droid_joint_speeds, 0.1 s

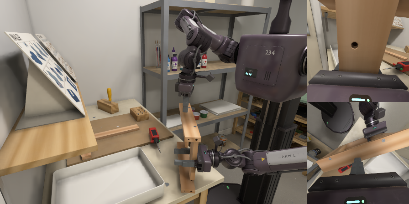R joints 124 19 -118 101 -68 28 35, 471 -67 281, 0 0 -100, 71 70 0, 0. L joints 42 34 -102 89 52 -10 -128, 556 11 121, 86 -51 -1, -51 -86 -1, 59. Torso joints 786. Base. Camera 890 482 574, -41 -84 -36, -90 44 -1

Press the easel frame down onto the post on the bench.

[-0.06, -0.02, 0.10, 0.17, 0.01, -0.10, 0.22, 0.99, -0.04, -0.07, 0.00, -0.14, 0.05, 0.08, 0.01, 0.55, 0.001, 0.000, 0.000, 0.00]
